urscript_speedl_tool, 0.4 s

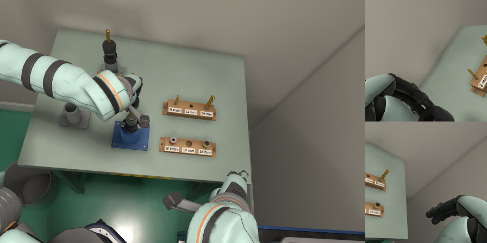R 169 520 81, 0 100 0, 67 0 75, 81, tips 13 -10 103, 18 89 104, 3 90 105. L -18 608 321, 1 100 0, -29 0 -96, 35, tips 12 -15 104, 18 -62 105, 3 -62 105. Base. Camera 875, 17 90 40, 98 -18 0

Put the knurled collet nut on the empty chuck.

speedl(in_tool([0.000, 0.000, 0.000, 0.00, 0.00, 0.00]), a=5) # right
rq_move(0) # right
set_thumb([0.000, 0.000, 0.000]) # right
set_index([0.000, 0.000, 0.000]) # right
set_middle([0.000, 0.000, 0.000]) # right
speedl(in_tool([0.003, -0.001, 0.016, 0.00, 0.00, 0.00]), a=5) # left
rq_move(191) # left
set_thumb([0.000, 0.000, 0.000]) # left
set_index([0.000, 0.000, 0.000]) # left
set_middle([0.000, 0.000, 0.000]) # left
set_base([0.000, 0.000, 0.000])
